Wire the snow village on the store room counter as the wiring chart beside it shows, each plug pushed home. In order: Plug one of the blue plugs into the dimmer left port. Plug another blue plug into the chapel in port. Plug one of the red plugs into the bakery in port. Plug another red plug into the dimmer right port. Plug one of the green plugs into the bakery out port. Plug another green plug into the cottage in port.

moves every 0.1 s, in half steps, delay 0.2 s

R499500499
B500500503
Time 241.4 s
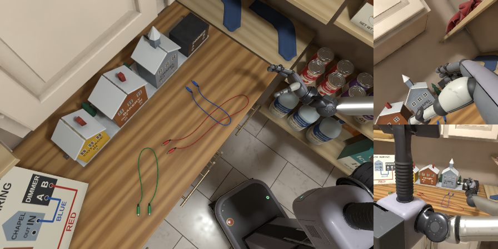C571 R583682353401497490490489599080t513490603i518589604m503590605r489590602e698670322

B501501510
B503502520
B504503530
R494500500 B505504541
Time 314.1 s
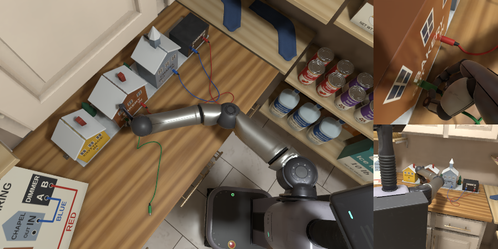C571 R453739332428569501556558560001t515529591i515547592m506538552r491536547e545696325

Rt501507497i501493496
Rt500499500i500501500
Rt500498500i500502500
Rt500496500i500503500
Rt500496500i500504500
Rt499495500i499506500m500499504r500499504
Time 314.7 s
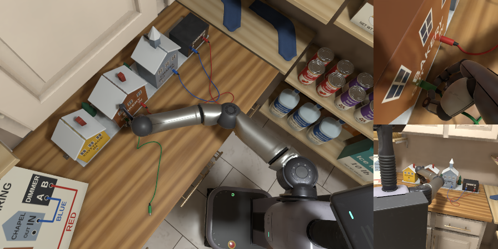C571 R454739331428569501556558560005t515526591i515550592m506538552r491536547e546696325

Rt499499500m500499505
Rm499500506r500500505
R504496499t500501500m499500505r500499505
R509492497m500500505
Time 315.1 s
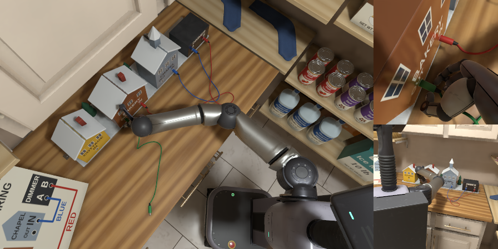C571 R454739331428569501556558559010t514523591i514555592m506537556r491535550e546696325

R523478495500498500500i500499500r501499503
R537462493501492499500
R549448488506478497500
R550444481509460495500
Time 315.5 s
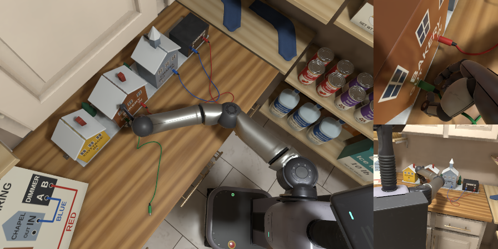C571 R455738331428569500556558560009t514524591i514555592m505537562r492534555e548695327

R546446470512446495500e552490539
R541452462513436493500e548488534
R533462450514432495500e542492527
R526472440517430498500e537494523
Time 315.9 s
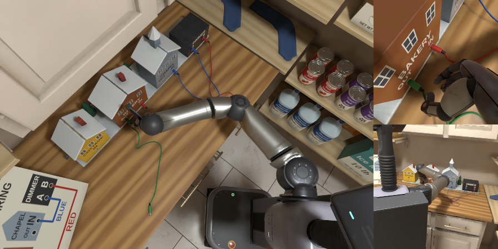C571 R463729327431572487540553575009t515524591i514555592m506537562r492534555e556693334

R521484431518430499500
R515490426518430502500
R513494423518428502500
R510494423517428503500
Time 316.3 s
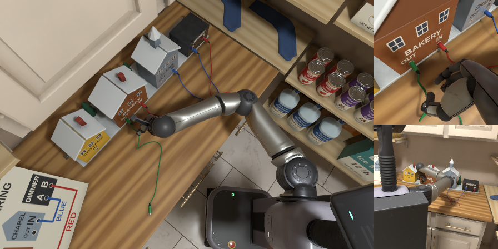C571 R467725317441574469509544589009t515524591i514555592m506537562r492534555e561692337

R511496421517428503500
R511496421517430503500
R510496420518430505500
R510496420518430505500
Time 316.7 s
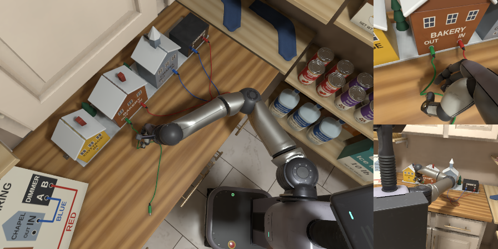C571 R469725306452577457477537590009t515524591i514555592m506537562r492534555e563692338

R508498418517428506500
R510500420515430508500
R510506420514430509500e493508496
R510510417514430509500e489514494
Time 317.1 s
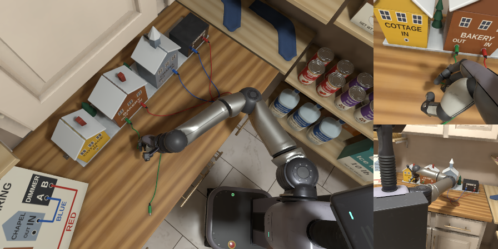C571 R471725293468580449443527578009t515524591i514555592m506537562r492534555e562691338

R510514417512428510500
R510518417509428513500
R510522417508430514500
R511526415507430516500
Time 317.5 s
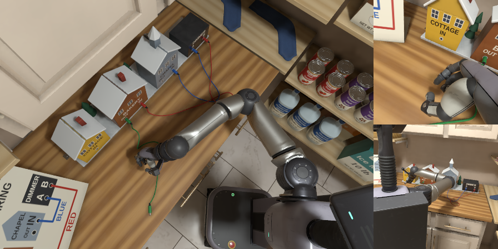C571 R474727279487583446414518548009t515524591i514555592m506537562r492534555e560693337

R510526414507430516500
R511526415505430517500
R510524425505438514500
R509520439504450513500
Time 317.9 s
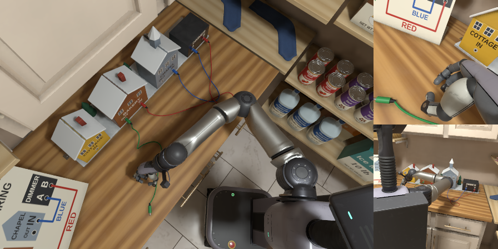C571 R475731268499584446402510517009t515524591i514555592m506537562r492534555e557695335

R504512461503468509500
hold
hold
hold
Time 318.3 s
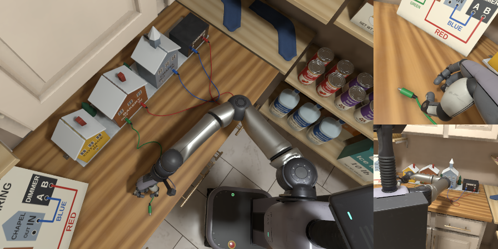C571 R477734259507586449400503491009t515524591i514555592m506537562r492534555e554696333

hold
hold
R505526476e492516491
R507552458e485528484
R509566451e482534481
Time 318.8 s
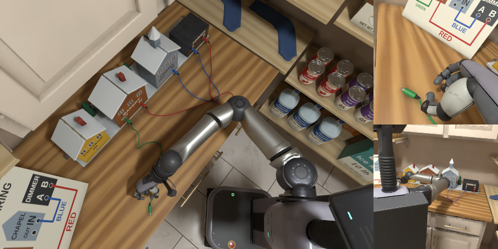C571 R477735258508586449401503490009t515524591i514555592m506537562r492534555e554697332

R507562458
R505550473
R503536486
R503524494
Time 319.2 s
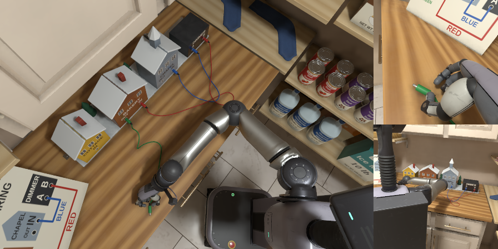C571 R478745251508586449401503490009t515524591i514555592m506537562r492534555e551702329

hold
hold
Rt500504500i501495500
Rt500505500
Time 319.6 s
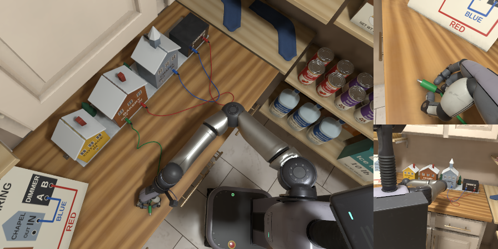C571 R478748251507586449401503490009t515524591i514554592m506537562r492534555e551703329

Ri501495500
Ri500495500
Rt500497499i500499499
Rt500501498i500496498m500500499
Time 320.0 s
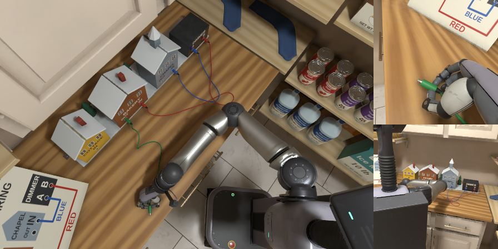C571 R478748251508586449401503490003t515528591i515550592m506537562r492534555e551703329

Rt501505496i501494496m500500497r500500497
Rt501508496i501493496
Rt501506498i501495498m500500497
Rt500504499i500496499m500500497r499500498
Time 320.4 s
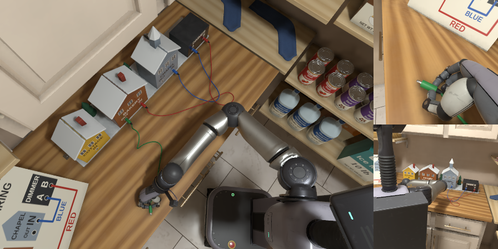C571 R478748251508586449401503490002t515528589i516547591m506537560r492534553e551703329

Rt500503500i500497500r499500498
Rm500500497r500500498
Rr500500498
Ri501497498m500500498r500501498
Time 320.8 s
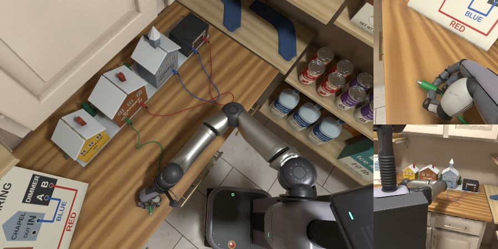C571 R478748251508586449401503490002t514527590i515548592m506537556r491534551e551703329

hold
hold
hold
R500486497
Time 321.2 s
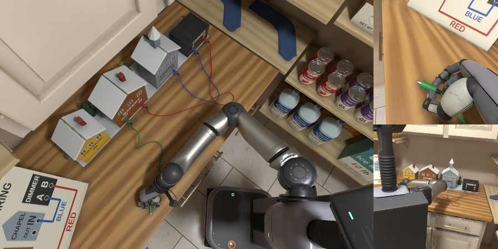C571 R478748251508586449401503490002t514527590i516547591m506537555r491535549e551703329

R499474499
R493462507499512496500
R485460516496524490500
R476466527492540483500
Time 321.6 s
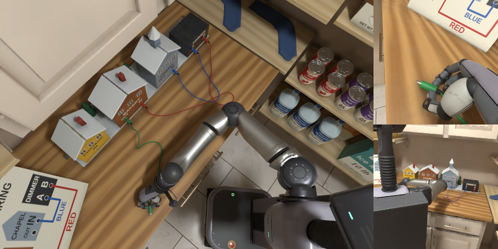C571 R478745251507585449400503491002t514527590i516548591m506537555r491535549e551702329

R469472534488552478500
R463478540487562477500e492494494
R462480541487566474500e489498491
R462480541485566473500
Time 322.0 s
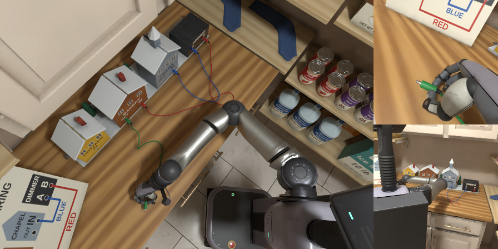C571 R473740256503582443402514515002t514527590i516548591m506537555r491535549e550699329

R462482541485566473500
R462482541484566474500m500501499r500501499
R462482541485566475500t501504498
R460484543484566477500
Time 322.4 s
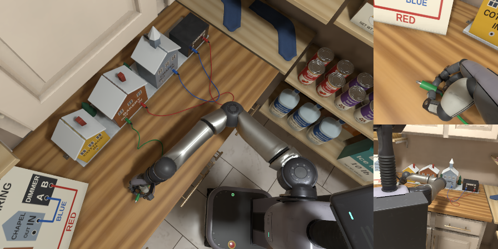C571 R467737262493577437417530546002t514527590i516548591m506537554r491535548e548699327

R462486541481564480500
R462488541479564481500t501505498i500496498
R462490541477564484500i500495498m500500499r500500499e486502485
R463492543476566486500t501506497i501494497e485506484
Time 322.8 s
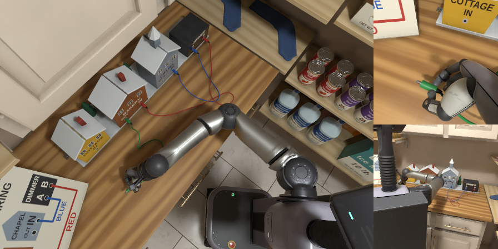C571 R460735269480573434442545568002t515528590i516548591m506538554r491536548e545697325

R463494543475566488500t501507497i501493497
R463496540475566491500t501508496i501493496
R463498540472566493500
R463500540472566496500t502509496i502492496
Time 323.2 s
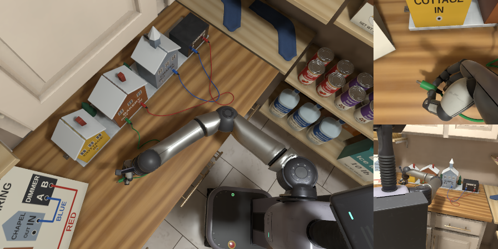C571 R453734276461566435472558576002t515528590i515547591m506538553r491536547e543698322

R463502540470566498500
R462502541470564500500
R462504538470566500500
R462504538470566503500
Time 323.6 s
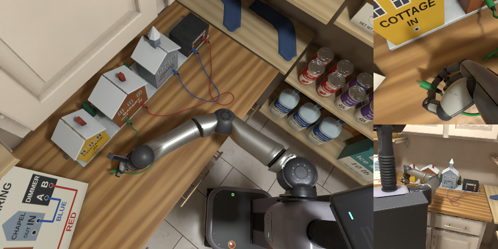C571 R446734283441557443500571571002t515528590i517547592m506538553r491536547e541698320

R462504538470566503500
R463508537472566505500
R465514536472564505500
R469522526476558506500e487520474
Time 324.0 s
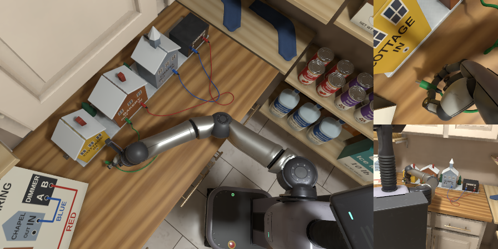C571 R439735290422548459522581554002t515528590i517547592m506538553r491536547e539699317

R477524519481546509500
R487520509490530507500
R496510504496516504500t501508497
Rt501505498i499495497
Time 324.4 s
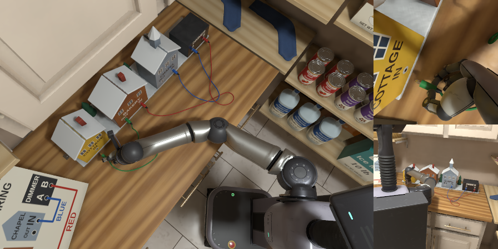C571 R434739294412541478532588536002t515528590i517547592m506538553r491536547e537702313

Rt501504499i499496498
Rm500500501r500500501
hold
hold
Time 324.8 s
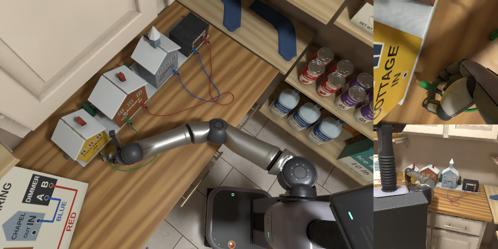C571 R434739294411541479532588535002t516528591i516547592m506538553r491536547e537702313

hold
hold
hold
R503496497
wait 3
R494498505501500501500t500505498
R487498512i500495498
R484498515500500503500t500506498m500500499r500500499
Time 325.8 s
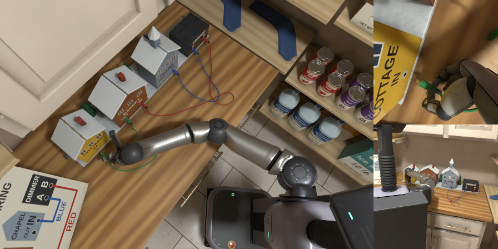C571 R434739294411541479532588535002t516527591i516547592m506538554r491536548e537702313

R485498514
R488498511i501495497
R488498508501500501500
R490498507
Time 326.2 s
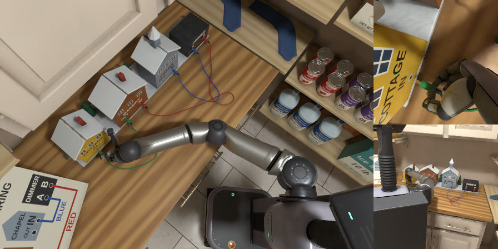C571 R431739297411540479531588535002t515528591i515547592m506538553r491536547e536702311

R493496507
hold
R498496504
Rt501506497i501494497
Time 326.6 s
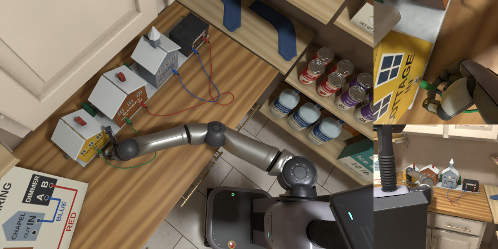C571 R430739298411540479531588535002t515528591i515547592m506538553r491536547e535701310

Rt501507497i501493497
Rt502508496i502492496
Rt502509496i502491495
R500498500t502510495i502490494
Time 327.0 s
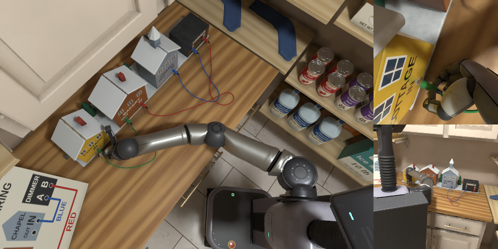C571 R430739299411540479531588535002t514528590i515547592m506538553r491536547e535701310

Rt502511495i501489493
Rt502514493i502486491
R500496500t504521487i504480485m500500501r500500501
R499494501t504524484i504478482
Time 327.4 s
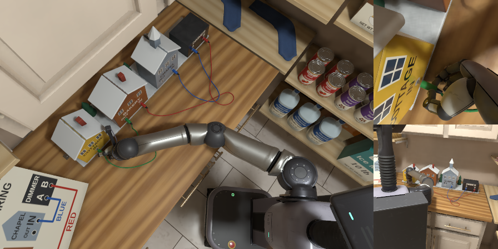C571 R430739299411540479531588535001t515529590i517547592m506538553r491536547e535701310

R497496503t505524483i506478481
R497496506i506477481m500500499r500500499
R496498507
R493498510
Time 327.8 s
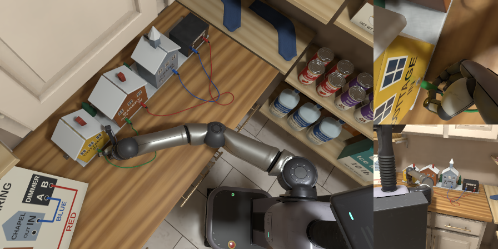C571 R429738299411540479531588535001t514529590i515547592m506538554r491536548e534701310

R491498511
R491498511
R491500514
R490500515
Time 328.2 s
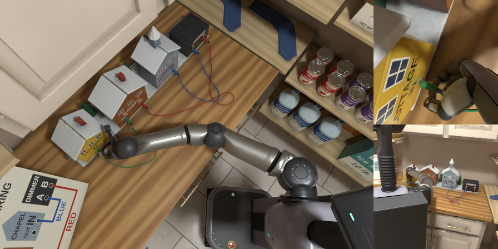C571 R429738299411540479531588535000t514530590i515548592m506538553r491536547e534701309

R488500517
R487500518
hold
R494500511
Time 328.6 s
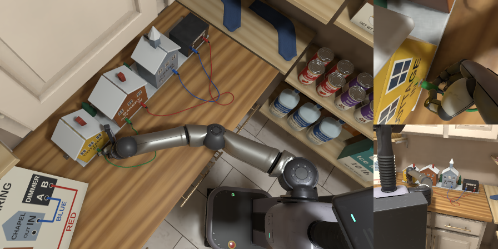C571 R428739300411540479531588535000t513530590i515548592m506538552r491536547e533701308

R497500508
R501498504
R506498497
R509496495
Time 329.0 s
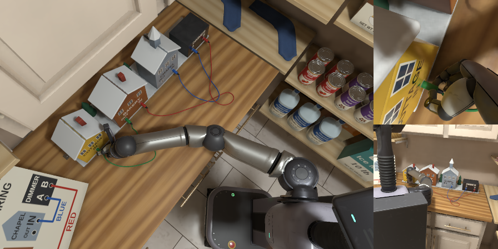C571 R428739300411540479531588535000t513530590i515548592m506538552r491536547e533701308

R509496495
hold
R507496496
hold
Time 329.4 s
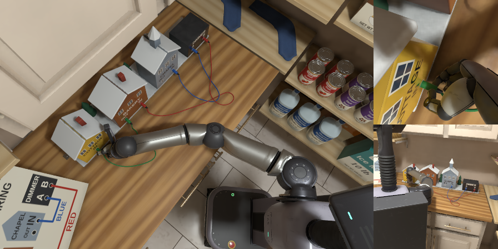C571 R428739300411540479531588535000t514529591i515547592m506538552r491536547e534701309

hold
hold
R503496494
R500496494t503519488i505481486
Rt501507497i502493496
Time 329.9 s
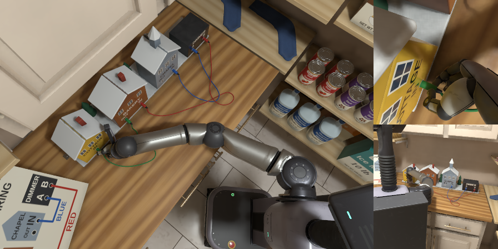C571 R428739300411540479531588535001t515529591i515547592m506538552r491536547e534701309

R502496496t500499500i500501500
Rt500498500i500502500
Rt500497500i499503500
Rt500496499i499503499
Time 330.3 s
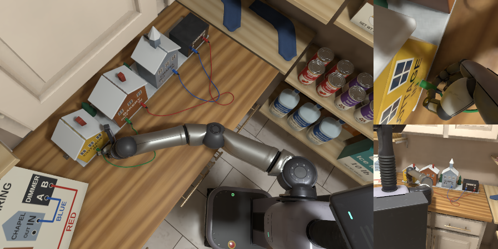C571 R428738300411540479531588535003t515528591i516549593m506538552r491536547e534701309

Rt500494500i499507499m500499504r500499504
Rt499497500i499505499m500500505
Rt499500500i500503500m500500506r500500505
Rm500500505r500499505
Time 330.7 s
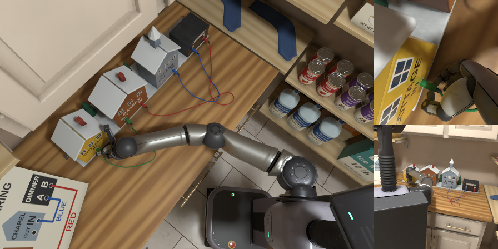C571 R428738299411540479531588535011t515523591i515555592m506537556r491535549e534701309

Ri500499500m500500504
R510496499m500499503r500499503
R517490501
R534480501
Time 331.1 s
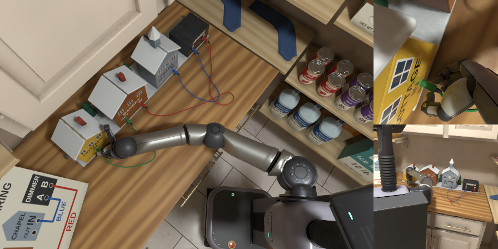C571 R428738299411540479531588535009t514524591i515555592m506537561r491534554e534701309

R550466495t500496500i500504500
R562448478t499488501i499513500
R567430457t498487501i499513499
R567416437t498490500i499509499
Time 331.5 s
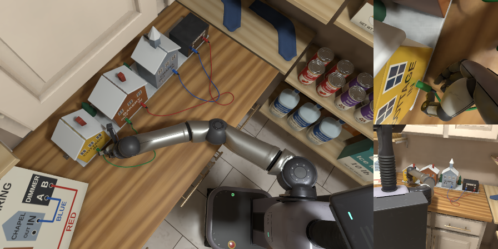C571 R433735300411540479531588535012t514522591i514557592m506536562r491534555e538700316

R568408426e518474525
R566404422e511476515
R565404423
R559414431t501500500
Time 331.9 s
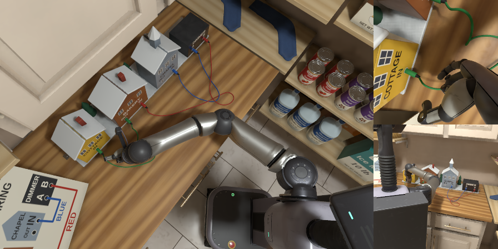C571 R444723291410539479531588535029t512510591i513568591m506536562r491534555e542696321

R547430442
R531456463
R516476479
R507490490
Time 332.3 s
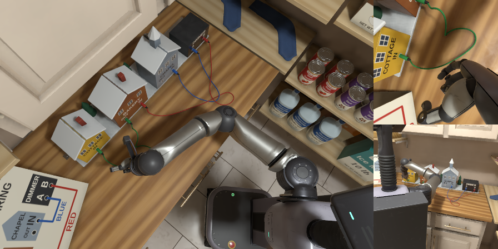C571 R453709280410539479531588535029t513510591i513568591m506536562r491534555e541692321

hold
hold
hold
hold
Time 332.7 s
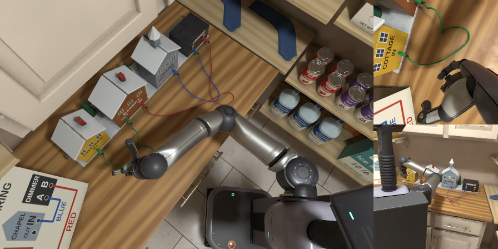C571 R454708280411540479531588535029t513510591i513568591m506536562r491534555e541691321

hold
hold
hold
hold
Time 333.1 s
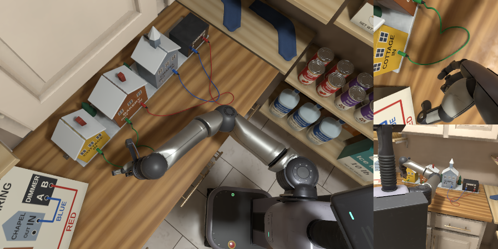C571 R454708279411540479531588535029t513510591i513568591m506536562r491534555e541691321

hold
hold
